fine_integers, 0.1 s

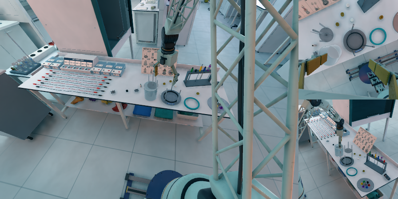R 762 223 272, -1 -2 -100, -51 -86 2, 167. Base. Camera 55 223 865, 62 11 -78, 18 -98 0
76224,22336,27200,30116,-8179,-101,16686,0,0,0

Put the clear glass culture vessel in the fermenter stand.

77877,27816,26100,30155,-8900,21,16695,6,-24,0
